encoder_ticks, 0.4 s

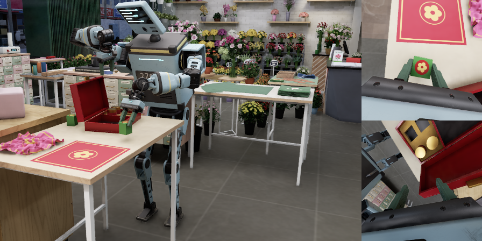R joints 139 33 -98 104 123 -104 -7, 403 -162 285, -22 -15 -96, 96 -21 -19, 71. L joints 100 22 -81 63 58 -58 35, 736 149 85, 57 -11 -81, -20 -98 -1, 45. Torso joints 443. Base. Camera 2166 991 525, -90 -35 -25, -37 93 2
3630,2427,931,3237,3442,870,1963,71,3180,2295,1122,2763,2706,1391,2448,45,443,0,0,2048

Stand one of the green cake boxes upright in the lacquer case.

3614,2558,990,3237,3396,876,1726,71,3212,2335,1094,3026,2624,1227,2730,43,442,0,0,2048
